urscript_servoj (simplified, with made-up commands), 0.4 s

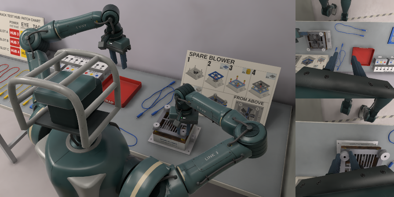R joints 105 31 -102 107 -79 82 -134, 417 -89 114, 0 1 -100, -46 89 1, 26. L joints 147 41 -117 96 -48 100 -132, 397 209 354, 1 -1 -100, 0 100 -1, 42. Torso joints 366. Base. Camera -224 -486 968, 56 50 -66, 62 -78 -7
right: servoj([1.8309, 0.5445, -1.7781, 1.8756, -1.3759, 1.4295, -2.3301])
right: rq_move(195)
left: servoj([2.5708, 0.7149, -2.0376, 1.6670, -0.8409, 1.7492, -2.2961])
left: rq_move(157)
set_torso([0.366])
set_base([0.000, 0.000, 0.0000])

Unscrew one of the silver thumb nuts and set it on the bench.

right: servoj([1.9127, 0.5587, -1.7862, 1.8473, -1.3008, 1.4556, -2.0267])
right: rq_move(213)
left: servoj([2.5709, 0.7132, -2.0372, 1.6642, -0.8401, 1.7506, -2.2968])
